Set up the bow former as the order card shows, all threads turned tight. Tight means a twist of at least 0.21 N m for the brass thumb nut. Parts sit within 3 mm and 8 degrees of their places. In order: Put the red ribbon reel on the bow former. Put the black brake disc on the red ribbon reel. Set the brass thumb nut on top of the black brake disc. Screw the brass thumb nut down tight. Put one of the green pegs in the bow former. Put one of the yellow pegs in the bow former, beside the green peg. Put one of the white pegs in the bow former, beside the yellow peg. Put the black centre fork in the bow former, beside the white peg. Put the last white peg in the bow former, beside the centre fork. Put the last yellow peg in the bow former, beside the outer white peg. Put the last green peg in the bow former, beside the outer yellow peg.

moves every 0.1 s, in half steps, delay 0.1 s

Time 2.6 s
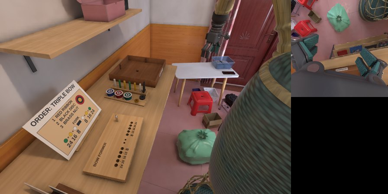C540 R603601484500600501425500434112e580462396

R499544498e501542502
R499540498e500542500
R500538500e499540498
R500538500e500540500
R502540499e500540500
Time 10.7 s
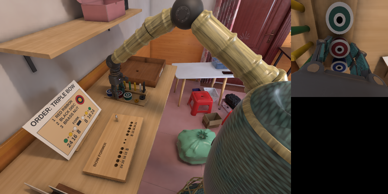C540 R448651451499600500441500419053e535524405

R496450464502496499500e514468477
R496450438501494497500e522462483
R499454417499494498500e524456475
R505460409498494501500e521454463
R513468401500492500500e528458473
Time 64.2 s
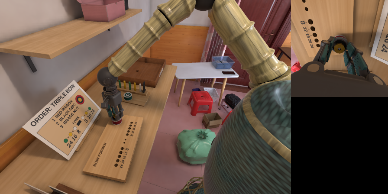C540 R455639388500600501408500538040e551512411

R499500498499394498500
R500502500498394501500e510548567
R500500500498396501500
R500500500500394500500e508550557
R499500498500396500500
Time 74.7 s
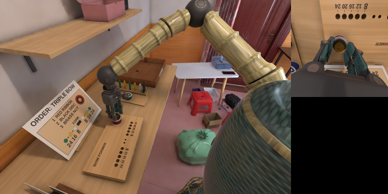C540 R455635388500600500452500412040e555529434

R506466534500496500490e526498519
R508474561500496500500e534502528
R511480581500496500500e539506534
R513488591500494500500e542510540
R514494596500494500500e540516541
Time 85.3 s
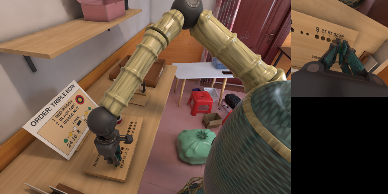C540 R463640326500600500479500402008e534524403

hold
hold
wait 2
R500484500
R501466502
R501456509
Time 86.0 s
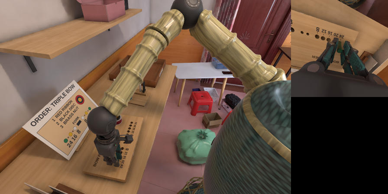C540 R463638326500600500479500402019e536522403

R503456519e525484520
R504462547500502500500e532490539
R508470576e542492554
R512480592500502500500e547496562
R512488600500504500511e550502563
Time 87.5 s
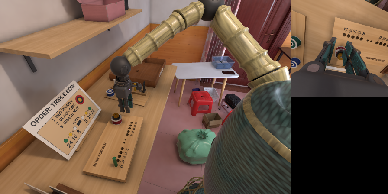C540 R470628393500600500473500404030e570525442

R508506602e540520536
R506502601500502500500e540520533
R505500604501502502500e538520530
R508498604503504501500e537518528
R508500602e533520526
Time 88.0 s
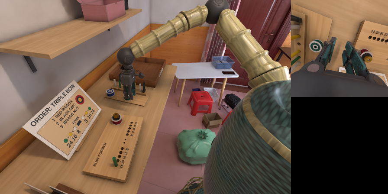C540 R473629421500600500471499404030e582531453

R508500602500502500500e531520525
R508502602500502500500e527520523
R507500600e523520521
R506502591502502499500e518520517
R506502577502504499500e513518513
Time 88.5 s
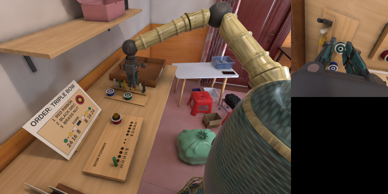C540 R475629450500600500469499405030e590537460

R505504552
R502504532
R500506514
R499508503
R499508498
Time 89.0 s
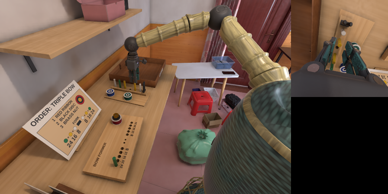C540 R477630463500600500467500406030e592541462

hold
R499502498
hold
hold
R500500500
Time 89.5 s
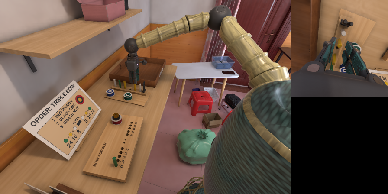C540 R477632463500600500467500406030e592541462

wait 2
R500506500500500500496
R499514498
R499524498
R500528500
R500526500
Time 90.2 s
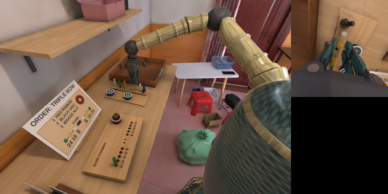C540 R476637463500600500467500406026e591543462

R500520500e500514507
R499514498
R502508499
R502504499
hold
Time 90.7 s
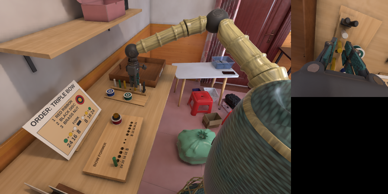C540 R477640463500600500467500406026e590545463

R499500498500500500474
hold
hold
hold
hold
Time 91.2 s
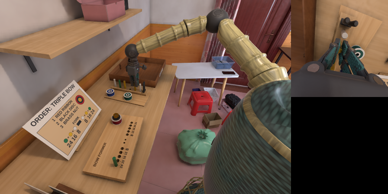C540 R476640463500600500467500406008e590545463

hold
R500482500
R499464498
R499454491
R498456478500498500500e506480491
R495462451e500480488
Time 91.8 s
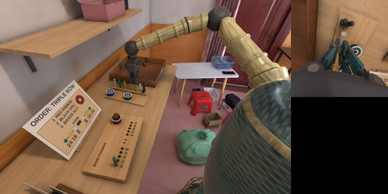C540 R476634462500600500467500406008e591541462

R490470425500498500500e489474483
R487478406500498500500e479472478
R485488395500496500500e472474475
R487496394e469478475
R488498396497498499500e468480476
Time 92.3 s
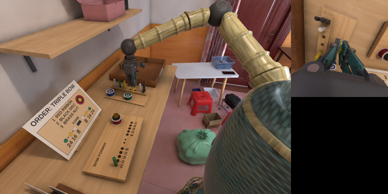C540 R474627442500600501470501405008e588534457

R490500395497496499500e467482474
R491500394e464482471
R492500396500498500500e463480469
R494498394500498500500e462480467
R494500394500496500500e461482466
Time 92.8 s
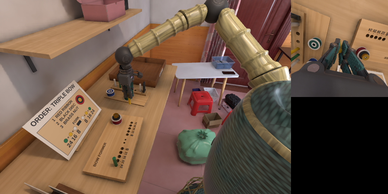C540 R471627413500600500472500404008e578529449

R494500394e460484464
R494500394498498501500
R496500393497498499500
R495500396498496501500e455486455
R494502394e452490455
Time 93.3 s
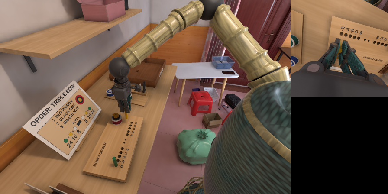C540 R469627384500600500474500403008e566523437

R494506394500498500500e449492450
R492508396499496498500
R491508397
R489508398498498501500e451494441
R493508407e455500448
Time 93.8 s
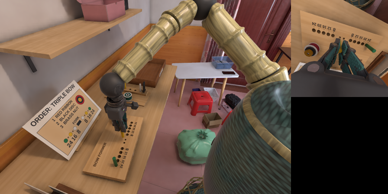C540 R467629355501600500477500403008e552520423

R494510421500498500500e461502454
R496510446
R497510466
R499508484498500501500
R500508496
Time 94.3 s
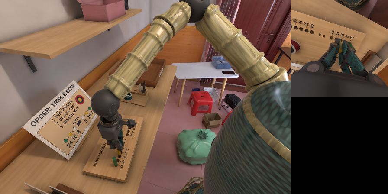C540 R465631336500600501479501402008e542520411

R500508500
hold
R501502502
R501502502
hold
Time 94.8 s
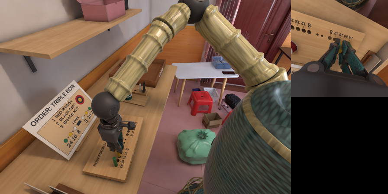C540 R465633336500600500479500402008e541521411

hold
hold
R500502500
R500504500
R500506500
R500508500
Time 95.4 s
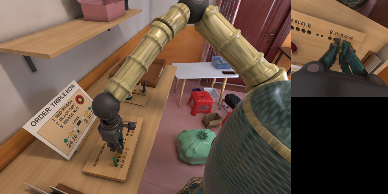C540 R465634336500600500479500402008e541521411

R500510500
R500510500
R500512500
R500510500
R500508500e495508503
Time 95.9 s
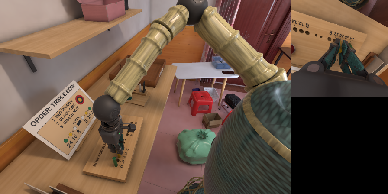C540 R465637336500600500478500402008e540522410

R500508500
R500510500
R500510500
R502510499
R500510500
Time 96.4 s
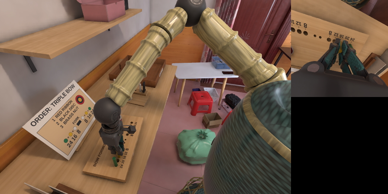C540 R465639336500600500479500402008e539523410

R500508500
hold
hold
R500500500
hold
hold
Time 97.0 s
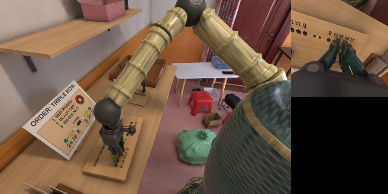C540 R465640336500600500479500402008e539523410

hold
R500500500500500500511
hold
hold
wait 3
R500484500
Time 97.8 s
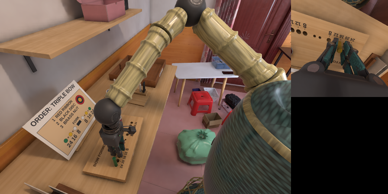C540 R465640336500600500479500402019e539523410

R498466501
R498456511e519486511
R496454524e524490523
R490458551500502500500e532494534
R484466579e536500546
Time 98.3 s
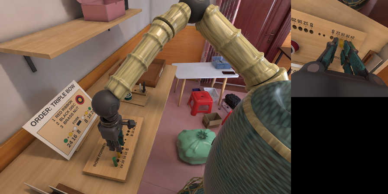C540 R464631338500600500479500402019e543520412

R483476596500502500500e536506553
R482486602500502500511e534512552
R481492603500504500500e531516549
R480496606e529518545
R480498606502502499500e528520544
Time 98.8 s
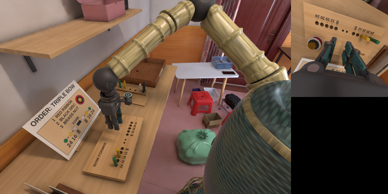C540 R460625367500600500476499403030e554524429

R480500606502502499500e524522541
R481504603500504500500e522522538
R481504603e521522536
R482504605e519524533
R482506605503502501500e517524530
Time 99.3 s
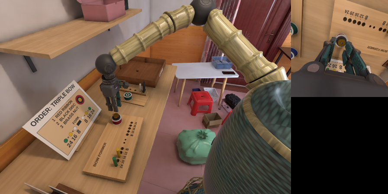C540 R455625393500600499474499403030e559529438

R481506603503504501500e513526527
R479506604e510528527
R480508606500502500500e509530525
R482506605500502500500e507528522
R481502603501504502500e505528518
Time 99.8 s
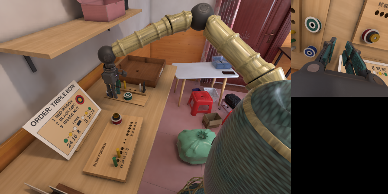C540 R450627422500600499472500404030e563537446

R479498604e500526514
R479500604503502501500e493530512
R478504602e488534510
R475506602502502499500e482536505
R474506600500504500500e475538502
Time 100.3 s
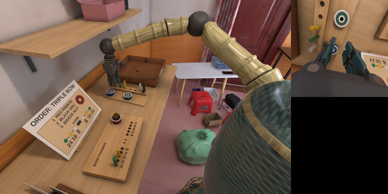C540 R444628451500600500470500405030e562546450

R476506589e476536499
R480506577e477534498
R485506555e482528497
R490508533
R493510512503500501500
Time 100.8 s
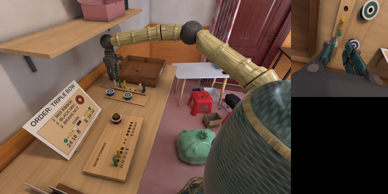C540 R439629474500600499468499405030e556556450

R497508502
R499506498
R502504499
hold
R500500500
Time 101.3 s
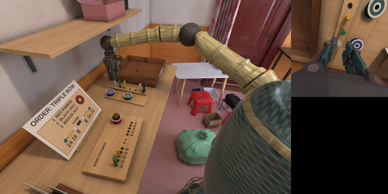C540 R439632476500600500468500405030e555557450

hold
hold
R500506500500500500496
R500514500
R500524500
R501528502
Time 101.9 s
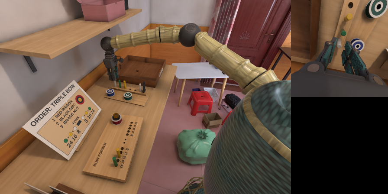C540 R439635476500600500468500405026e554559450

R501526502
R500522500
R499514498
R500508500
hold
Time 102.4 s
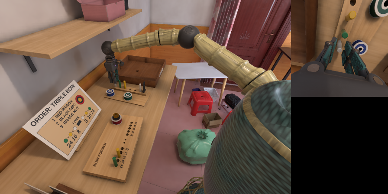C540 R439640476500600500468500405026e554561451

hold
R499498498500500500474
hold
hold
hold
